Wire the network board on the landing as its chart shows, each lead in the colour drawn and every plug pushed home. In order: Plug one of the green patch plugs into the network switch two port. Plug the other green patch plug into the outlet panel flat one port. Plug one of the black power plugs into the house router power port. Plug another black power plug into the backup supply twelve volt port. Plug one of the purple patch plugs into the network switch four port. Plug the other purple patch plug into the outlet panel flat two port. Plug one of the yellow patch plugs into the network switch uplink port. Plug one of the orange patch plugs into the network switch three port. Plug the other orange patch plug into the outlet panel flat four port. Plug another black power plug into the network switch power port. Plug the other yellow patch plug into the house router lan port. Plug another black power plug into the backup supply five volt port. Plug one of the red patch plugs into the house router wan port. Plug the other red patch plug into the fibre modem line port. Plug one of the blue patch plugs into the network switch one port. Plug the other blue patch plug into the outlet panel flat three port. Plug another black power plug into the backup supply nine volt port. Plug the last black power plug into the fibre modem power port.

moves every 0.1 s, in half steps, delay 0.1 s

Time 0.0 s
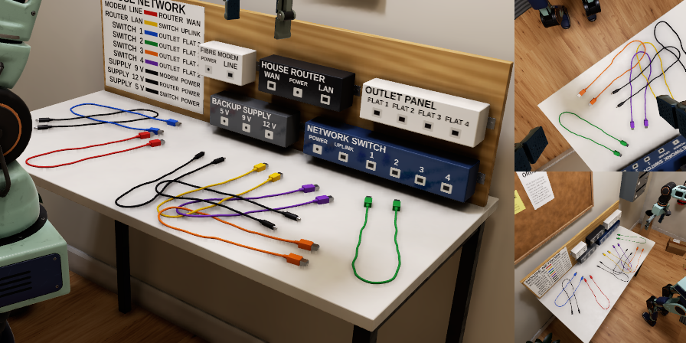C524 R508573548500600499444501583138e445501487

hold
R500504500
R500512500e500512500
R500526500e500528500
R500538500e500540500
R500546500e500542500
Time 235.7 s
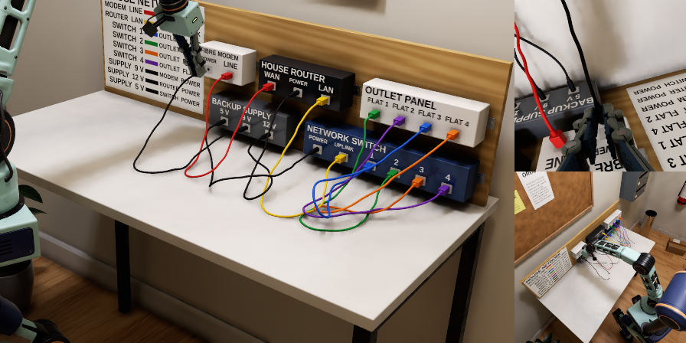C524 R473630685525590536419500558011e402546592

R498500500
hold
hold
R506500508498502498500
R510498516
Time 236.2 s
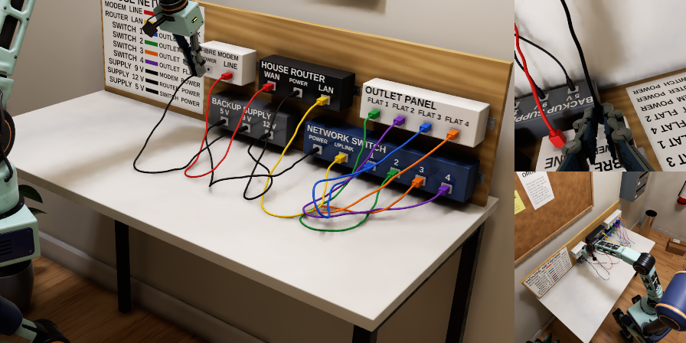C524 R472630685525590536419499558011e402546592

R510498516498502500500
R508498510
R506500508
R506502508
R506502508
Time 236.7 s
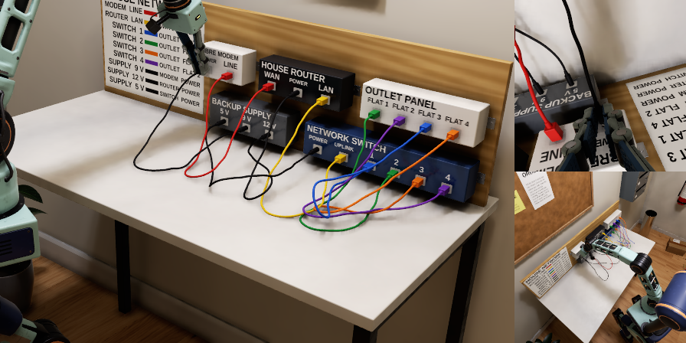C524 R474630689526590534420501559011e404548596

R508502510
hold
hold
hold
R506500508
R510500512
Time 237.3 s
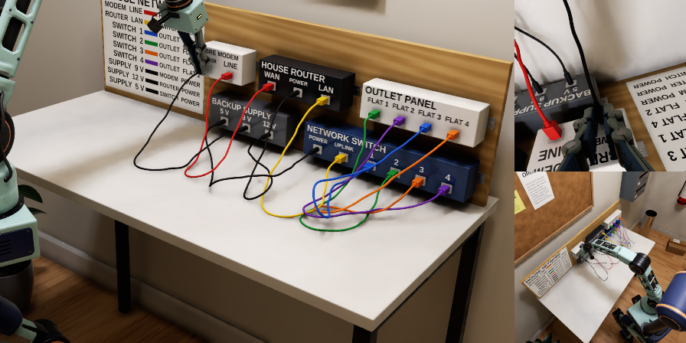C524 R475630689526590534420501559011e405549597

R512500516
R514502520
R516502520
R512500516
R512500516504500496500
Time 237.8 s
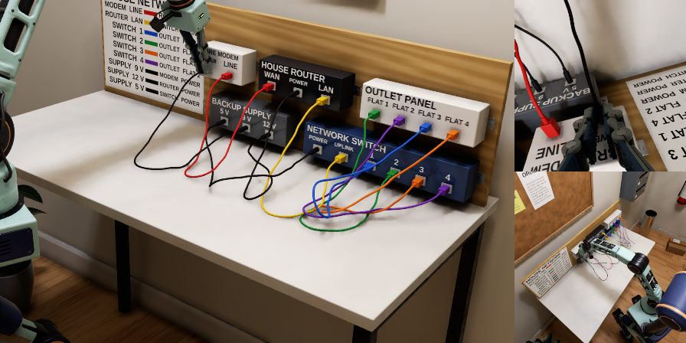C524 R476630691525591533419501559011e406551599

hold
R508502512
R504502506
R502500502
R500500500
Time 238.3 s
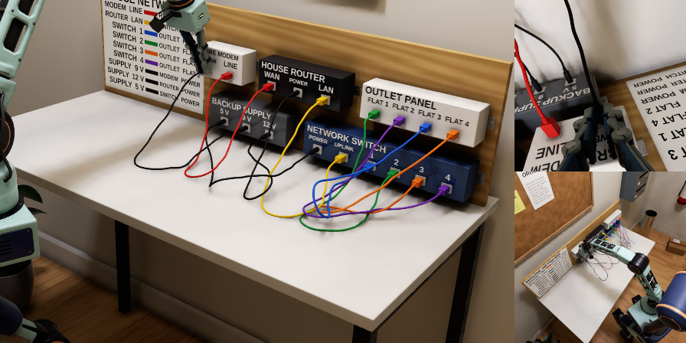C524 R476630690526590534419501559011e405550598

R500500500
hold
R500500500
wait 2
R500500500500500500521
hold
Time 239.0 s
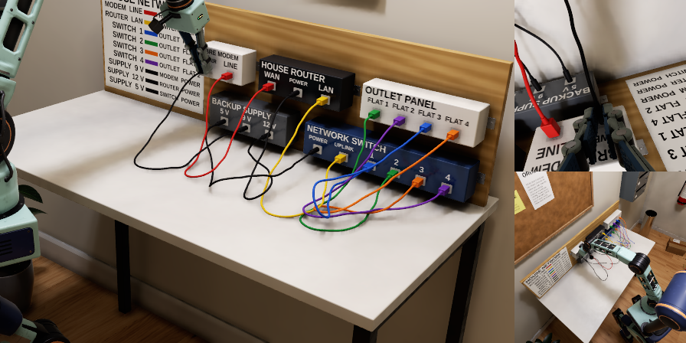C524 R476630690526590535419501559011e405549597

hold
hold
hold
hold
R494492494
